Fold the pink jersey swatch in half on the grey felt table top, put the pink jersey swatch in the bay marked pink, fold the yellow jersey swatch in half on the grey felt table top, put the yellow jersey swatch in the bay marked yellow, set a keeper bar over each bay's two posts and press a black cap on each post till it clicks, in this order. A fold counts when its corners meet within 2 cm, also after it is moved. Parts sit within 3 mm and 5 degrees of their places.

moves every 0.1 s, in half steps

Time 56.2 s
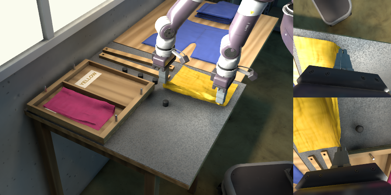C539 R528702515502600505449505414002e575595524 L577701487503600504449505414002e599578474

hold
hold
hold
hold
R511480513498500501500 L511482513498498501500
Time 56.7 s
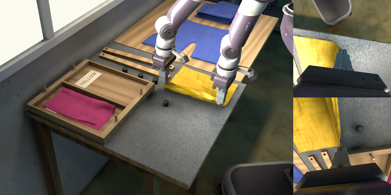C539 R528701515502600504449505414002e575595524 L578700487503600504449505414002e599578474

R521462532493500502500 L521464532495498505500
R535452556493500504500 L534454554493500504500
R547456574495500503500 L544458571495500503500
R552470586 L548470580
R551486590 L551486583
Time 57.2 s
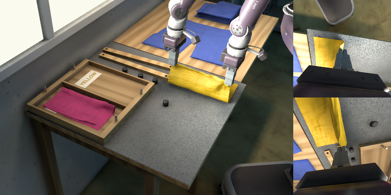C539 R538692533499600499449499414002e580579535 L587691504499600500450499414002e609570485

R552512588 L551512583
R551534583 L550534581
R544548571 L544548571
R537552559 L537552559
R529556547 L530556545
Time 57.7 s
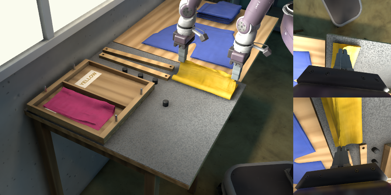C539 R549702552500600499449500414002e580581549 L598701523500600499450499414002e616579500

R524554537 L525558533
R518548525 L517552523
R512536518 L512538518
R508518510 L508520508
R504504501500500500513 L504506501500500500513
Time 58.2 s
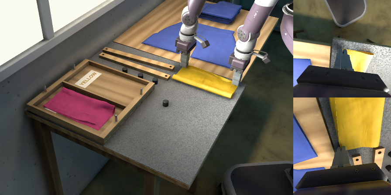C539 R552712558500600500449500414002e579590554 L601711528500600500450500414002e618590506

hold
hold
L502500499
R504498501 L504500501
R510502511 L510502511
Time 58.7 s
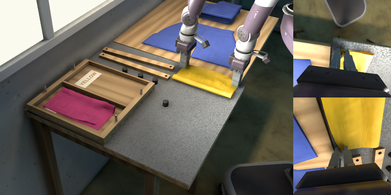C539 R552712558500600500449500414015e579590554 L601712528500600500450500414015e618590506

R515504520 L513504520
R518502525 L518504525
R516494525 L516496525
R509472513 L511472513
R501452496502500500505 L501452496502500500505
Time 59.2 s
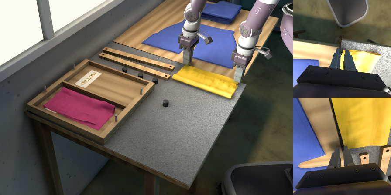C539 R555710564500600499449500414015e580588558 L604709534500600500449500414015e621590508

R486452467 L483452469502500499500
R472464439502500499507 L467464444502500499507
R461476420 L455478426502500499500
R456486412502500499506 L449488419502500499506
R456490414502500499500 L450492421
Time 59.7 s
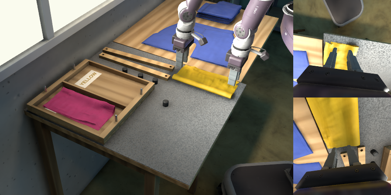C539 R546703546501600502449503414034e579583546 L594702517501600503450503414034e614581498

R461492420502500499503 L455492426500500498500
R473494437 L465494444
R482494458 L477496461500500500500
R491496479 L491498479
L498498491500500500503
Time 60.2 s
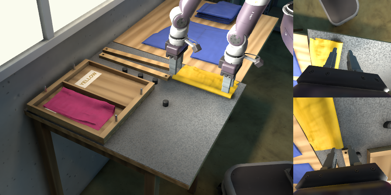C539 R540702534502600503449504414037e578585536 L587701506502600504449504414034e607579489

R502498499
hold
hold
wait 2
R510518511500500502477 L511518515498500501477
R515536522498500501464 L517536529495500503463
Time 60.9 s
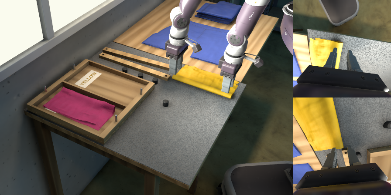C539 R541703535501600503449503414020e577586537 L588702508502600503450504414017e607580490

R516540525496500501500 L517540531495500505500
R512536519 L512534524
R508532508500500502500 L507530512500500502500
R504524499500500502500 L502526500
R498514491 L496514491
